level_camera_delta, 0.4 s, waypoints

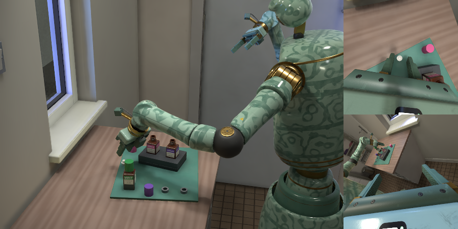R 315 565 1904, -69 51 -52, -36 39 85, 110. L -154 775 1351, -38 85 35, 67 0 74, 34. Base. Camera 849, 1 43 91, 100 -1 0

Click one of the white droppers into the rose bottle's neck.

R500500500 L496527505500500500476 B500500500
